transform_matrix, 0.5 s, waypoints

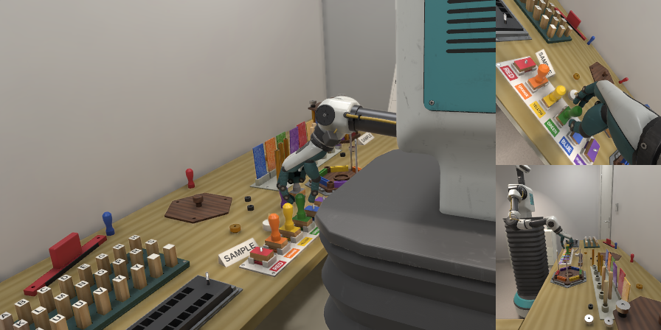R 459 -406 85, 0 -1 -100, 94 35 -1, 32, tips 15 23 124, 24 70 125, 6 70 125, -10 40 66, -22 39 59. Base. Camera -100 547 546, 56 -76 -32, -82 -56 -10
matrix: -0.353 0.936 -0.003 0.459 0.936 0.353 -0.011 -0.406 -0.010 -0.007 -1.000 0.085; gripper: 0.032; thumb: 0.015 0.023 0.124; index: 0.024 0.070 0.125; middle: 0.006 0.070 0.125; ring: -0.010 0.040 0.066; little: -0.022 0.039 0.059
base: 0.000 0.000 0.000

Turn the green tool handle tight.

matrix: -0.810 0.587 -0.001 0.461 0.587 0.810 -0.004 -0.407 -0.002 -0.004 -1.000 0.086; gripper: 0.033; ring: -0.010 0.040 0.065; little: -0.021 0.039 0.059
